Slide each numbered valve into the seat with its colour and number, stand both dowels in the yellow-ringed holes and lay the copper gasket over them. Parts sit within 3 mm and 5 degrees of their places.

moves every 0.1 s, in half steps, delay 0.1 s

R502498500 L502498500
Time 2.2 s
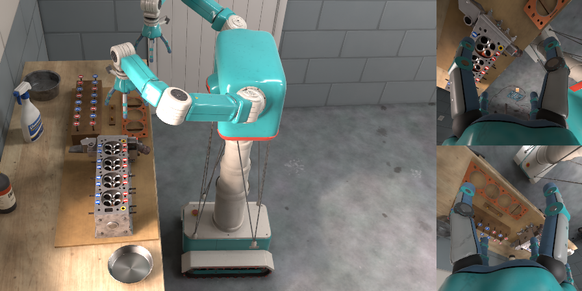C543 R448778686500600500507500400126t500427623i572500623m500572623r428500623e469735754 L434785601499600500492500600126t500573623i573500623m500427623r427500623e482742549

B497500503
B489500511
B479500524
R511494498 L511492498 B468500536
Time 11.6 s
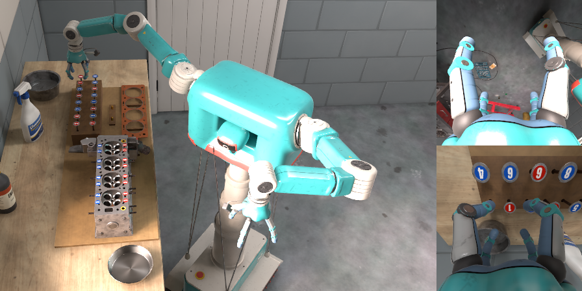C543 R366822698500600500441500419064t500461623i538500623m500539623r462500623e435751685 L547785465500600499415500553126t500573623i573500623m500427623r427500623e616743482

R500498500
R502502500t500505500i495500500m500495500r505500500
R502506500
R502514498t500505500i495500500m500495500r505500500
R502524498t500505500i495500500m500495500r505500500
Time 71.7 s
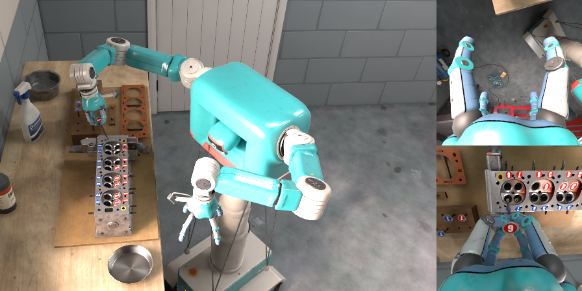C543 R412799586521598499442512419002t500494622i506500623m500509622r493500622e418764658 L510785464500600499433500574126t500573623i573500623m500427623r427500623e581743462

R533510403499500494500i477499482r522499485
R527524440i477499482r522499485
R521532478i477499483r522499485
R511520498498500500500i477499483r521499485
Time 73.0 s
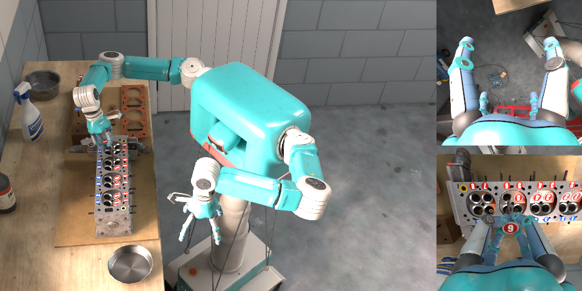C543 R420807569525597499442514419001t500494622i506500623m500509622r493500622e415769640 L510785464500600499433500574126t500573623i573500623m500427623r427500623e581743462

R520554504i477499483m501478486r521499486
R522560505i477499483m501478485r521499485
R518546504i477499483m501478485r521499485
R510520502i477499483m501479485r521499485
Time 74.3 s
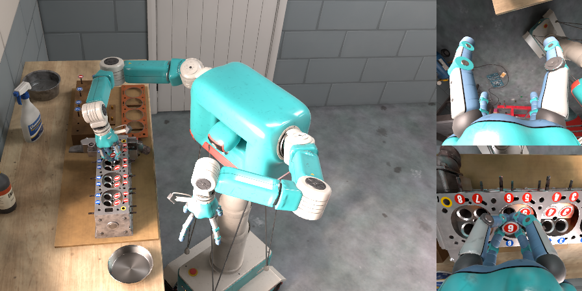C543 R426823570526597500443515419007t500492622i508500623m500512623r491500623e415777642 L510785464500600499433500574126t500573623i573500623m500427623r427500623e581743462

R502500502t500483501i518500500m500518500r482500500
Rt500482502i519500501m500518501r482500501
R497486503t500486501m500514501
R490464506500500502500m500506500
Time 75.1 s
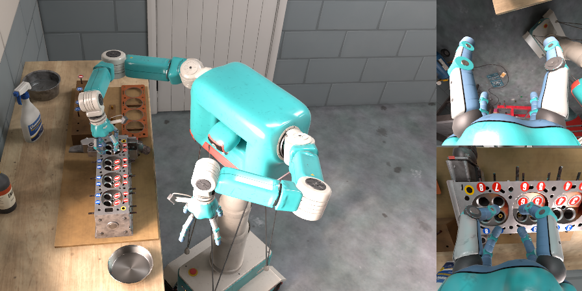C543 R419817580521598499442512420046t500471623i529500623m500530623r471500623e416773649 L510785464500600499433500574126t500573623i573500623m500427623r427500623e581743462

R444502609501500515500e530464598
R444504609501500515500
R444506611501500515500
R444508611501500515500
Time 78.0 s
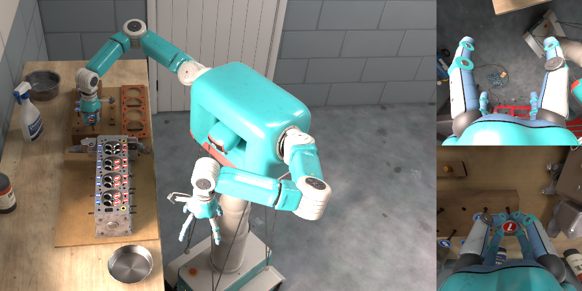C543 R393830629500600500441500419009t500490623i508500624m500513624r489500624e432759686 L510785464500600499433500574126t500573623i573500623m500427623r427500623e581743462

R509388488500500498500t500507496i489500493m500490494r511500493
R516394473499500496500t500514493i481500486m500482488r519500487
R528422445498500489500t500517489i476500481m500477484r524500482e473504465
R538450418499500485500i477500483m500479486r523500484
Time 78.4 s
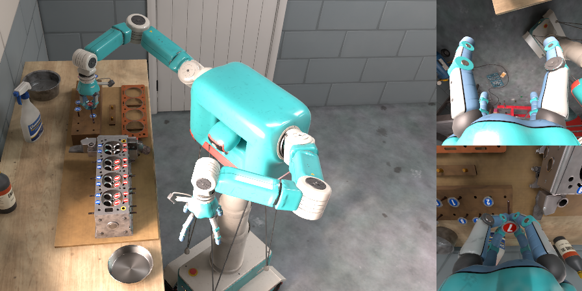C543 R395807625501600500441501420003t500493622i506500623m500509622r492500623e433754686 L510785465500600499433500574126t500573623i573500623m500427623r427500623e581743462

R546470401499500485500t500514491m500480487r522500485
R549482396499500484500t500512492m500479486
R549486398499500484500t500507496i485500491m500486492r515500491
R548488400499500484500i484500490
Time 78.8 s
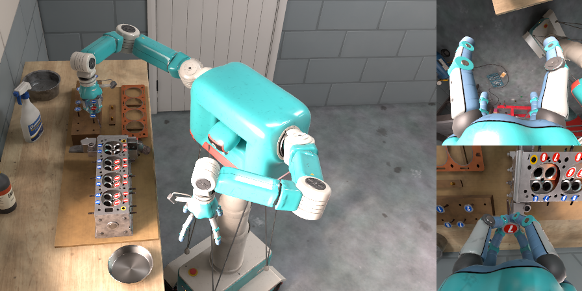C543 R404800605513599499441507420001t500495621i506500622m500509622r493500622e423760672 L510785464500600499433500574126t500573623i573500623m500427623r427500623e581743462

R549498406499500485500t500508495
R549508416499500487500
R535520450498500491500
R522528482
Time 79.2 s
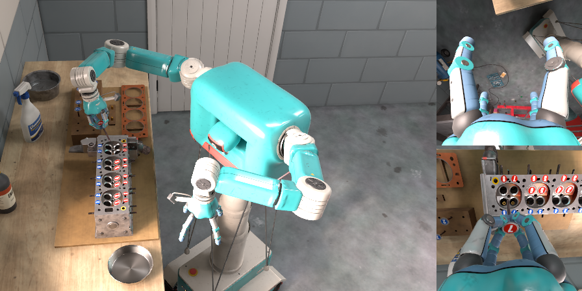C543 R415800584523597499442513420001t500495621i506500623m500509622r493500622e417766653 L510785464500600499433500574126t500573623i573500623m500427623r427500623e581743462

R510520500
hold
hold
R502498500
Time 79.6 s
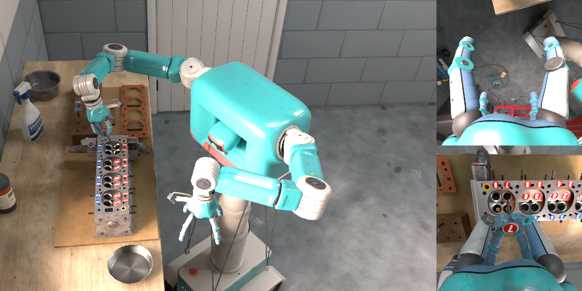C543 R417804582525597499442514420001t500495621i506500623m500509622r493500622e416768652 L510785465500600499433500574126t500573623i573500623m500427623r427500623e581743462

hold
hold
hold
R502498502
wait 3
R507514504t500509494i484500490m501486492r514500491
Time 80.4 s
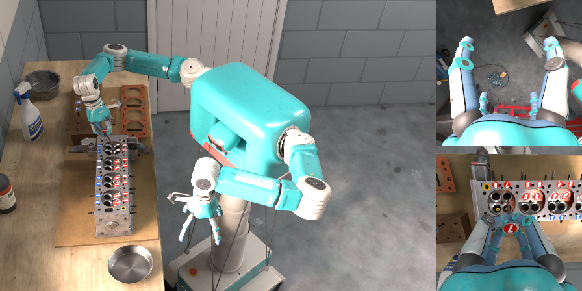C543 R417805582525597498442514419001t500495621i506500623m500509622r493500622e416768652 L510785464500600499433500574126t500573623i573500623m500427623r427500623e581743462

R515532505
R519544506502500500500
R520548504
R522556503
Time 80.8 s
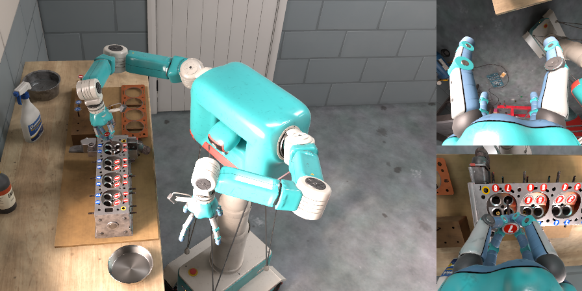C543 R420811583525597499442514420001t500495621i506500623m500510622r492500622e416771654 L510785464500600499433500574126t500573623i573500623m500427623r427500623e581743462

R522558505e503520513
R513536505
hold
hold
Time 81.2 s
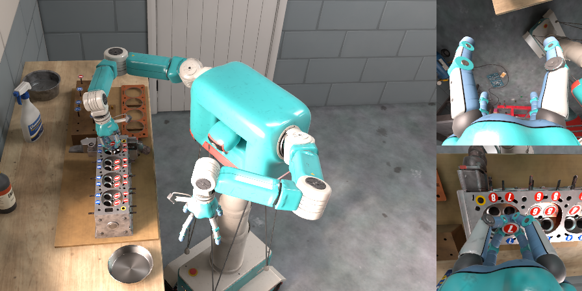C543 R423822583525597499442514420001t500495621i506500623m500510622r492500622e417775655 L510785464500600499433500574126t500573623i573500623m500427623r427500623e581743462

hold
Rt500510493m501486492r514500492
hold
R502498500t500505497i492500496m500493497r507500497
R504502501t500499500i500500501m500499500r501500500
R503504503t500498500i502500500m500501500r499500500
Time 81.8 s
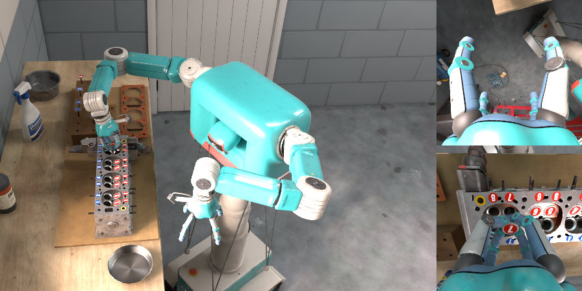C543 R423822583525597499442514420001t500495621i506500623m500510622r492500623e417775656 L510785464500600499433500574126t500573623i573500623m500427623r427500623e581743462

R503502503t500497500i503500499m500502499r497500499
R502500500t500497500i503500499m500503499r496500499
R502500500t500491501i511500500m500508500r492500500
R502500500t500483502i518500501m500517501r484500501
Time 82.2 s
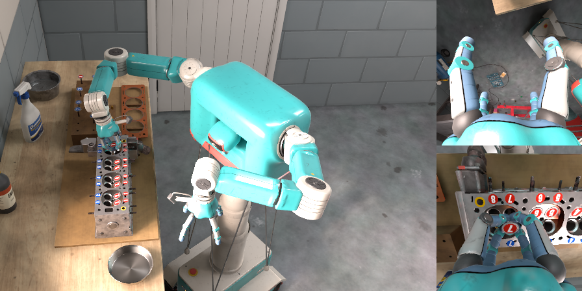C543 R424823584525597499442514419007t500492621i509500622m500512622r489500622e417775656 L510785464500600499433500574126t500573623i573500623m500427623r427500623e581743462

R502500502t500482502i519500501m500518501r483500501
R497488503t500486501
R490464508m500506500
R476458534500500502500m500501500
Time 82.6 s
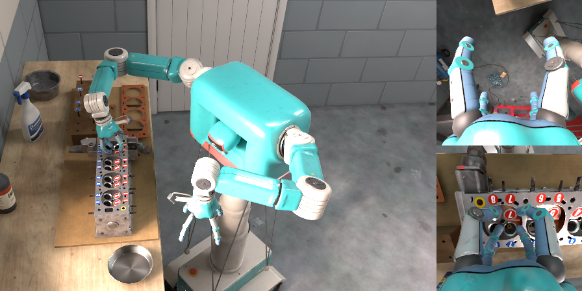C543 R424823584525597499442514419042t500473623i526500623m500529623r474500623e417775656 L510785464500600499433500574126t500573623i573500623m500427623r427500623e581743462

R462474574499500504500
R453490603499500506500r499500500
R449500614501500506500
R449502616501500506500
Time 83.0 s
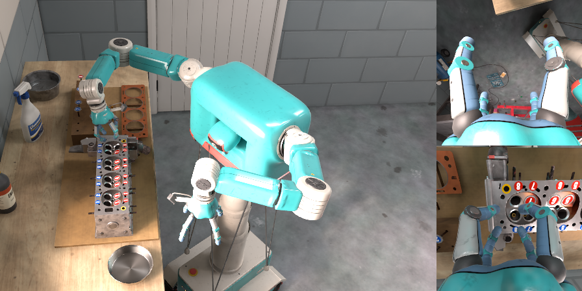C543 R416818597522597499442512419046t500470623i529500624m500530623r471500623e421769668 L510785464500600499433500574126t500573623i573500623m500427623r427500623e581743462

R449504616500500508500
R449504616500500508500
R451504614501500506500
R449504614501500506500
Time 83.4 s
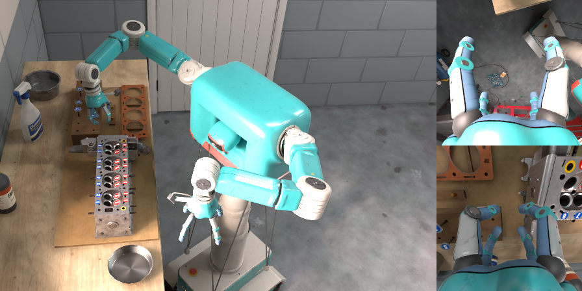C543 R404819623517598499441509419046t500470623i529500624m500530623r470500623e431759685 L510785464500600499433500574126t500573623i573500623m500427623r427500623e581743462

R449504614501500506500
R449504614500500508500
R449504616502500509500
R449506616503500507500
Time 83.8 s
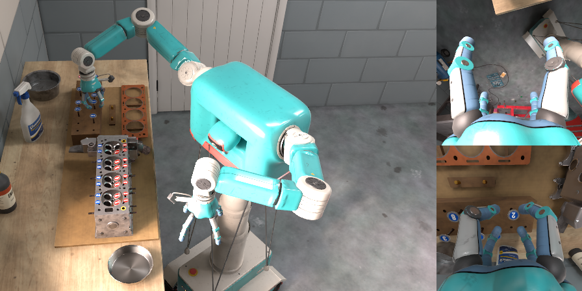C543 R393820647513599499441507420046t500470623i529500624m500530623r470500623e440748692 L510785464500600499433500574126t500573623i573500623m500427623r427500623e581743462

R449506616501498506500
R449504614500498508500
R449504614500500508500
R449506614501500506500
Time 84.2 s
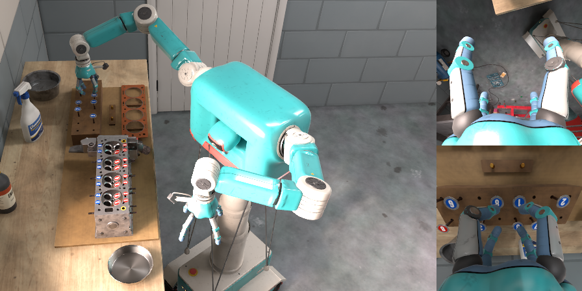C543 R381821672508600499441504419046t500470623i529500624m500530623r470500623e443746693 L510785464500600499433500574126t500573623i573500623m500427623r427500623e581743462

R449506616501500506500
R452508608503500507500
R459510596503500507500
R464514582501500506500
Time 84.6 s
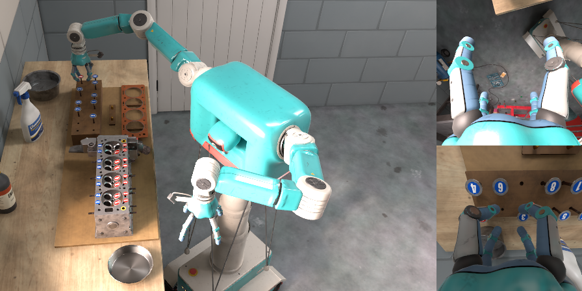C543 R370823697503600500441502419046t500470623i529500624m500530623r470500623e439754692 L510785465500600499433500574126t500573623i573500623m500427623r427500623e581743462

R476526554
R489536524
R498522510
R501506504
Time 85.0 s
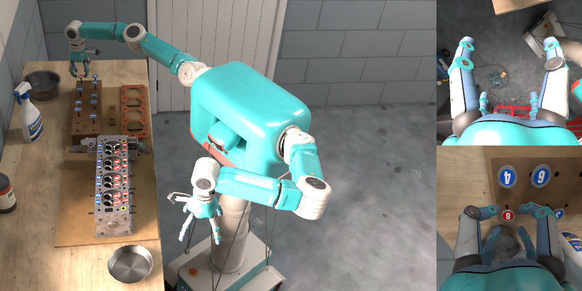C543 R364829709501600499441500419046t500470623i529500624m500530623r470500623e433767688 L510785465500600499433500574126t500573623i573500623m500427623r427500623e581743462

hold
hold
hold
hold
R498510500t500505500i494500500m500495500r505500500
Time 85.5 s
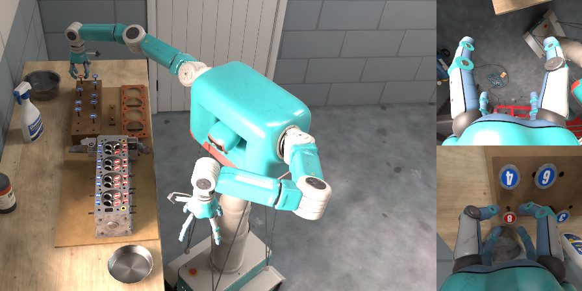C543 R364830709501600500441500419046t500470623i529500624m500530623r470500623e432767688 L510785464500600499433500574126t500573623i573500623m500427623r427500623e581743462

R497524497
R497528497t500505500i494500500m500495500r505500500
R500522502t500505500i494500500m500495500r505500500
R502512502t500505500i494500500m500495500r505500500
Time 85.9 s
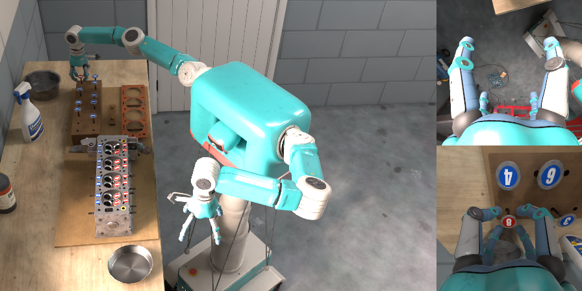C543 R363835709501600500441500419037t500475623i524500624m500526623r475500623e431770687 L510785464500600499433500574126t500573623i573500623m500427623r427500623e581743462

R502504502t500505500i494500500m500495500r505500500
R500500500t500505500i494500499m500495500r506500500
Rt500505500i494500499m500495500r506500500
Rt500505500i494500500m500495500r506500500
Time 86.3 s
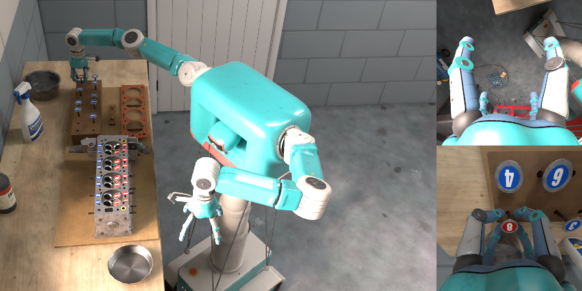C543 R363837709501600500441500419026t500481623i518500624m500520623r480500623e431772687 L510785465500600499433500574126t500573623i573500623m500427623r427500623e581743462

R502496500t500505500i495500500m500495500r506500500
R502494500t500505500i495500500m500495500r506500500
R502488502t500505500i494500500m500495500r506500500
R502464502t500505500i494500500m500494500r506500500e504474501
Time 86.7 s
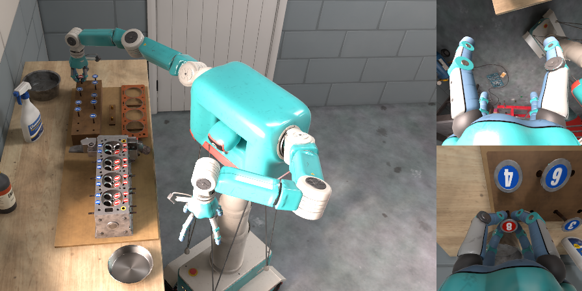C543 R363836709501600500441500419015t500487623i512500623m500515623r486500624e431771687 L510785464500600499433500574126t500573623i573500623m500427623r427500623e581743462

R500434500t500505500i494500500m500494500r506500500e505458503 Le500502502
R502408500t500500499i494500499m500499499r507500499
R505396497500500500500t500503498i494500497m500494497r506500497
R507384485500500500500t500510494i485500490m500485491r515500490
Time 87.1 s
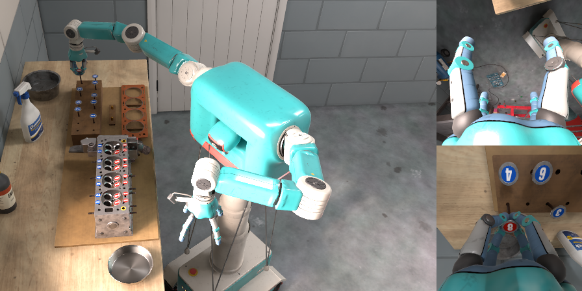C543 R364824709501600500441500419007t500491624i508500624m500511624r491500625e432764687 L510785464500600499433500574126t500573623i573500623m500427623r427500623e581743462

R516392465t500516491i477500484m500478486r522500484
R528422436499500496500t500516490i476500482m500477485r524500482
R539458412499500494500t500513492m500477485
R545480397499500494500m500477484
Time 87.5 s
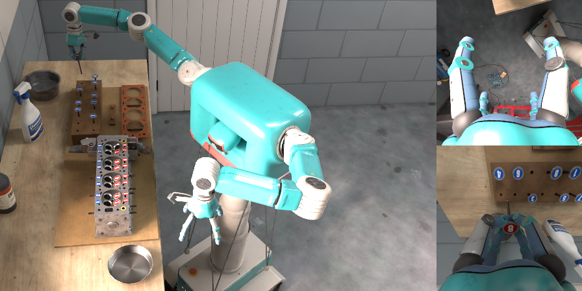C543 R367803701501600500441501419001t500495621i506500623m500509622r493500623e437752690 L510785464500600499433500574126t500573623i573500623m500427623r427500623e581743462

R548490390497500493500t500511493
R549494384498500491500
R549494384498500491500
R552494382498500491500
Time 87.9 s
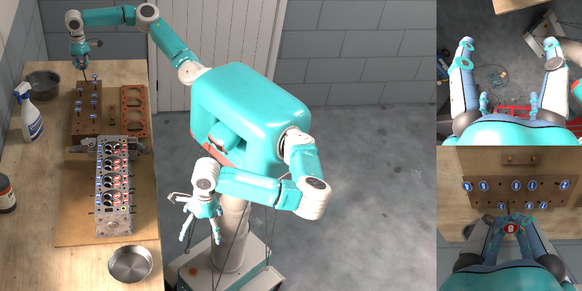C543 R377800677506600500441504420001t500495621i506500623m500509622r493500623e444745693 L510785464500600499433500574126t500573623i573500623m500427623r427500623e581743462

R551492384500500492500
R549492384499500494500
R549494386498500491500
R549494384498500491500
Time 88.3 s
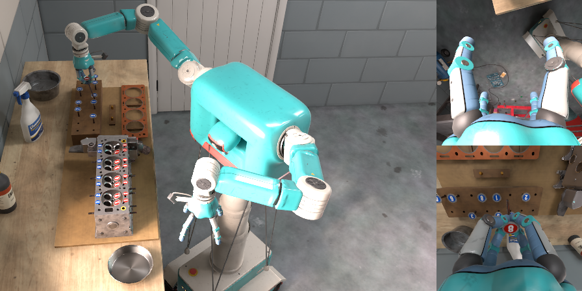C543 R388800651512599500441507419001t500495621i506500623m500509622r493500623e442746692 L510785464500600499433500574126t500573623i573500623m500427623r427500623e581743462

R549494386497500493500
R551492386498500491500t500512492i477501483r521501486e452532455
R551492386498500491500i476501482r520501486
R549492384500500492500i476501482r521501486
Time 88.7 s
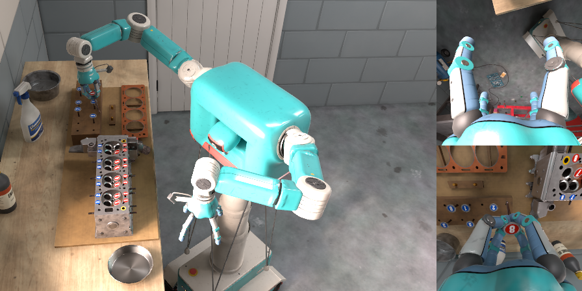C543 R399799626517598499442509419001t500496621i507500623m500510623r494500622e432753684 L510785465500600499433500574126t500573623i573500623m500427623r427500623e581743462

R549494384500500492500i476501482r522500484
R551498388497500493500i476501482m501477484
R551506396497500493500i476501482m501477484
R542518427i476501482m501477484
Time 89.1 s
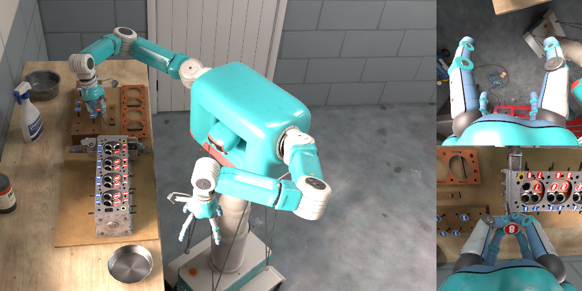C543 R410798601523597499443512419001t500495621i506500623m500510623r494500622e421761668 L510785464500600499433500574126t500573623i573500623m500427623r427500623e581743462

R528532467500502498500i476501482m501477484
R516528493i476501482m501477484
R506510501i476501482m501477484
R502498500498500500500i476501482m501477484
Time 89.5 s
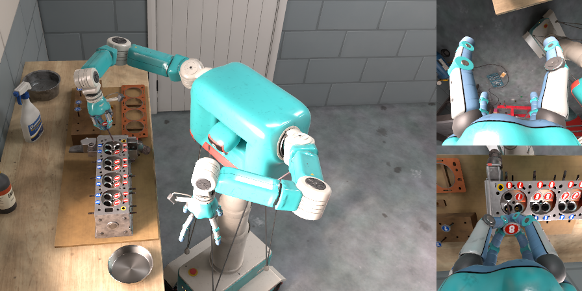C543 R416804590525597499442514420001t500495621i506500623m500510623r494500622e418765660 L510785464500600499433500574126t500573623i573500623m500427623r427500623e581743462

Ri476501482m501477484
Ri476501482m501477484
R503512503499500496500i476501482m501477484
R509534504496502491500i476501482m501477484
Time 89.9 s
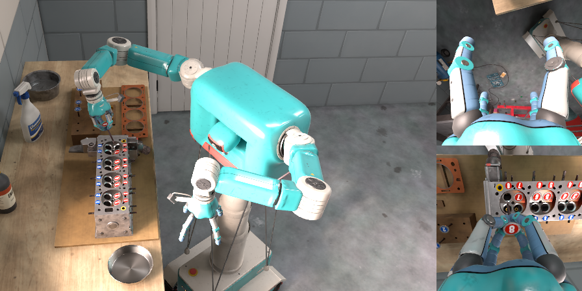C543 R417804590525597498442513419001t500495621i506500623m500510623r494500622e418765661 L510785464500600499433500574126t500573623i573500623m500427623r427500623e581743462

R514548503496502491500i476501482
R518550504i476501482
R520552502i476501482
R520554504i476501482
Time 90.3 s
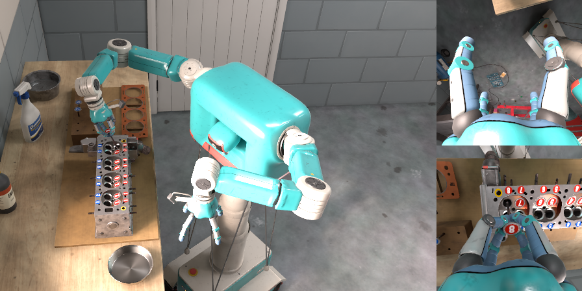C543 R419814591530595496442515420001t500495621i506500623m500510623r494500622e419770663 L510785464500600499433500574126t500573623i573500623m500427623r427500623e581743462

R514538503i476501482
R508514502i477500483
hold
Rm501477485
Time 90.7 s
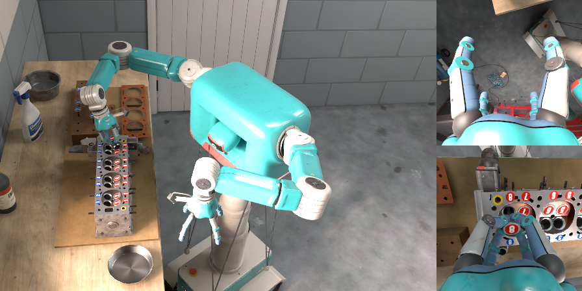C543 R422822591530595496442515420001t500495621i506500623m500510623r494500622e419773664 L510785464500600499433500574126t500573623i573500623m500427623r427500623e581743462

Rm501477485
R500498502
Rt500508495i484500490m500484491r515500491
R502500500t500502499i496500498m500496498r504500498
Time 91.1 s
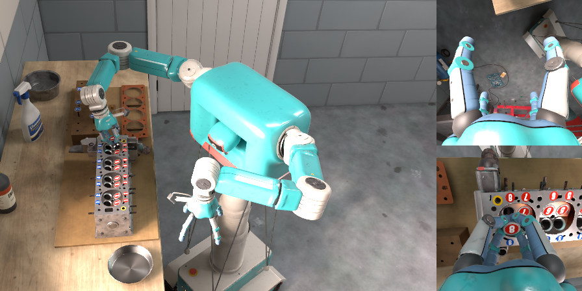C543 R422822591530595496442515420001t500495621i506500623m500510623r494500622e419773664 L510785464500600499433500574126t500573623i573500623m500427623r427500623e581743462

R502502500t500499500i501500500m500501500r499500500
R504502501t500498500i502500500m500502500r498500500
R504502501t500496500i503500500m500503500r497500500
Rt500494500i507500499m500504499r494500499
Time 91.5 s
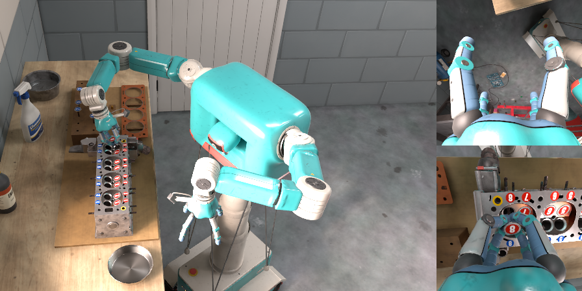C543 R422823591530595496442515420005t500494621i508500624m500513624r492500623e419773664 L510785464500600499433500574126t500573623i573500623m500427623r427500623e581743462

R502500502t500485501i515500499m500513499r485500500
R502500502t500479502i521500500m500519500r479500501
R500492502t500482501r482500501
R492472507
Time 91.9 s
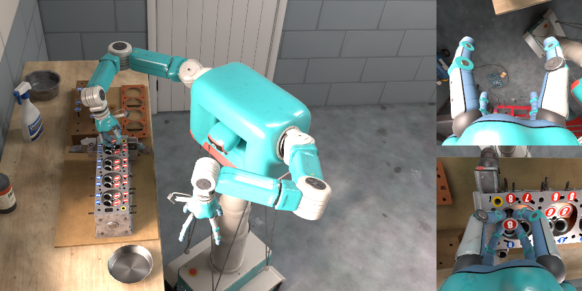C543 R422824591530595496442515420029t500480622i520500623m500522623r480500623e419773664 L510785464500600499433500574126t500573623i573500623m500427623r427500623e581743462

R483460521499500504500m500503500
R467470558500500508500t500498500e521458547
R456488593502500511500
R452500608501500513500
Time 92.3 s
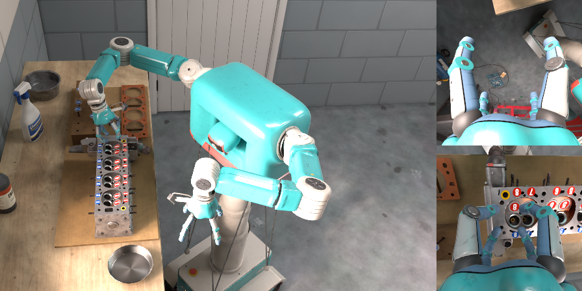C543 R418818597527596496442513420049t500469623i531500623m500532623r469500623e421768669 L510785464500600499433500574126t500573623i573500623m500427623r427500623e581743462

R452504610501500513500
R452506610503500513500
R452508610503500515500
R451508612503498515500
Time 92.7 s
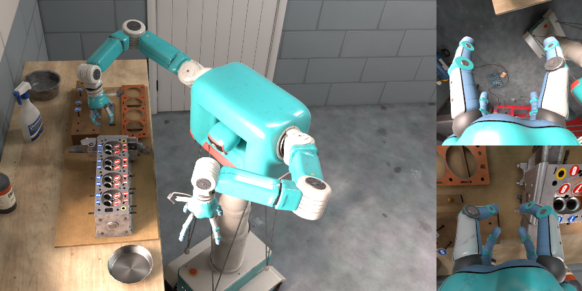C543 R407819621518598497441509420049t500469623i531500623m500532623r469500623e432758685 L510785464500600499433500574126t500573623i573500623m500427623r427500623e581743462

R451506612503498513500
R450508610501500513500
R450510608501500515500
R453514606503500515500
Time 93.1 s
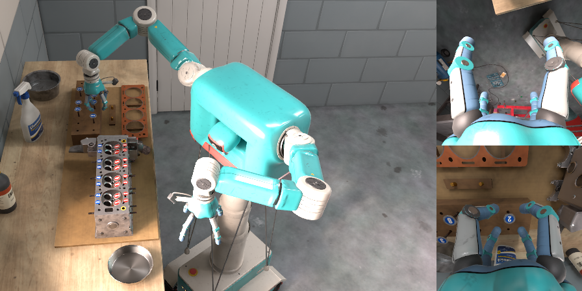C543 R396821645509600499441504420049t500469623i531500623m500532623r469500623e442747693 L510785464500600499433500574126t500573623i573500623m500427623r427500623e581743462

R462522590504500511500
R478532555501500506500
R491534521
R499520506
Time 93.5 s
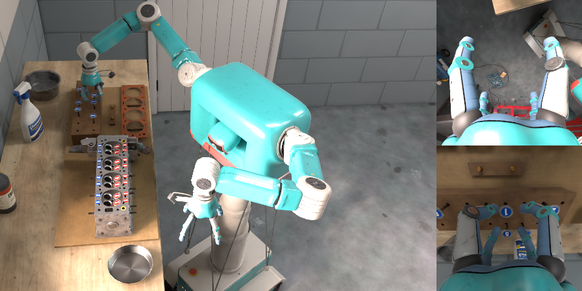C543 R387826663501600500441500419049t500469623i531500623m500532623r469500623e446743694 L510785465500600499433500574126t500573623i573500623m500427623r427500623e581743462

hold
R502498500
hold
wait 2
R500498498
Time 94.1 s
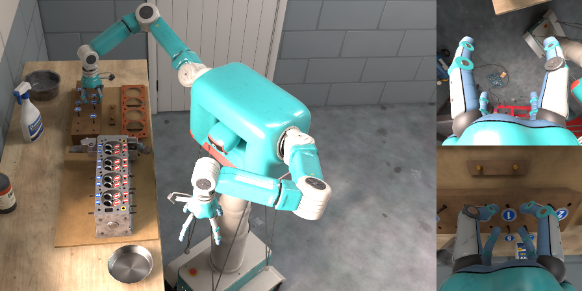C543 R387829664500600500441500419049t500469623i531500623m500531623r469500623e445745694 L510785464500600499433500574126t500573623i573500623m500427623r427500623e581743462

hold
hold
R502512500t500501500i498500500m500498500r502500500
R502528500t500504500i495500500m500495500r505500500
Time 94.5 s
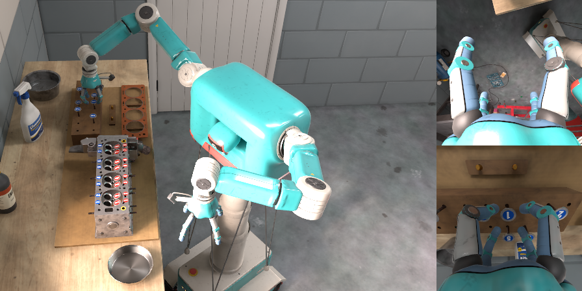C543 R387830664500600500441500419049t500469623i531500623m500531623r469500623e445745694 L510785464500600499433500574126t500573623i573500623m500427623r427500623e581743462

R502532502i495500500m500495500r505500500
R502526502t500504500i495500500m500495500r505500500
R502514500t500504500i495500500m500495500r505500500
R502506500t500504500i495500500m500495500r505500500
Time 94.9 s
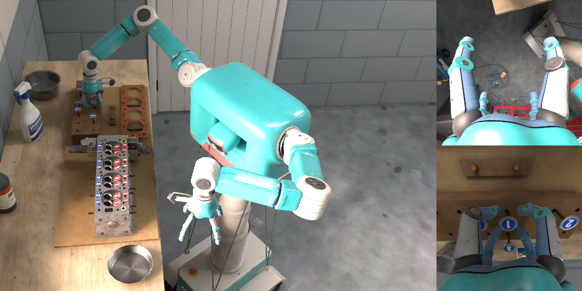C543 R387836664501600500441500419040t500473623i526500623m500526623r474500623e443747694 L510785464500600499433500574126t500573623i573500623m500427623r427500623e581743462

Rt500504500i495500500m500495500r505500500
Rt500504501i495500500m500494500r505500500
Rt500504501i495500500m500494500r505500500
Rt500505500i495500500m500494500r506500500
